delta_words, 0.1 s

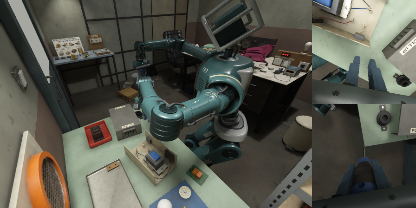R -109 413 961, 0 100 -1, -81 -1 -59, 31. L -61 490 590, 0 100 1, -79 0 62, 18. Base. Camera 662, -2 56 83, 100 3 0

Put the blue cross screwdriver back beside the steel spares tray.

R right 2 near 1 tipnear 1 cw 1 close 31 L up 2 away 4 tipaway 1 B501499500
